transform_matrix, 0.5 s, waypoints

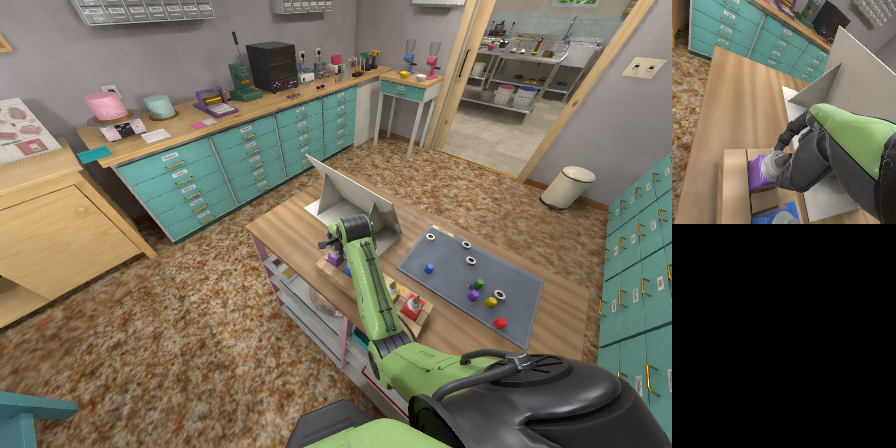R 570 -163 116, 0 0 -100, 100 -3 0, 12, tips 6 27 124, 25 64 125, 7 44 70, -11 42 62. Base. Head -17 46. Camera 127 -24 709, 66 -21 -72, -30 -95 0
matrix: 0.030 1.000 -0.004 0.570 1.000 -0.030 0.001 -0.163 0.001 -0.004 -1.000 0.116; gripper: 0.012; thumb: 0.006 0.027 0.124; index: 0.025 0.064 0.125; middle: 0.007 0.044 0.070; ring: -0.011 0.042 0.062
base: 0.000 0.000 0.000
head: -0.301 0.801

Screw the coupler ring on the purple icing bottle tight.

matrix: 0.024 1.000 0.005 0.570 1.000 -0.024 0.002 -0.163 0.002 0.005 -1.000 0.116; gripper: 0.014; thumb: 0.017 0.024 0.124; index: 0.015 0.069 0.125; middle: 0.007 0.044 0.069
